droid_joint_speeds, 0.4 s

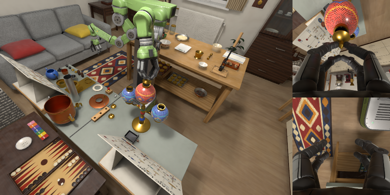R joints 70 -48 86 74 123 145 -42, 185 -482 59, 0 0 -100, -8 100 0, 65, tips 18 -40 146, 18 40 146, -18 40 146, -18 -40 146. L joints 23 66 54 14 103 149 57, 619 491 460, 21 36 -91, -87 50 0, 8, tips 19 12 146, 18 -13 146, -18 -6 144, -18 5 143. Torso joints 611. Base. Camera 1095 759 883, -60 -34 -72, -57 81 10

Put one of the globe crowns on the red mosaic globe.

[0.00, 0.00, 0.00, 0.00, 0.00, 0.00, 0.00, 0.48, 0.000, 0.000, 0.000, 0.000, 0.000, 0.000, 0.000, 0.000, 0.000, 0.000, 0.000, 0.000, -0.01, -0.19, 0.11, 0.09, 0.00, -0.01, 0.01, 1.00, 0.000, 0.000, 0.000, 0.000, 0.000, 0.000, 0.000, 0.000, 0.000, 0.000, 0.000, 0.000, 0.000, 0.000, 0.000, 0.000]
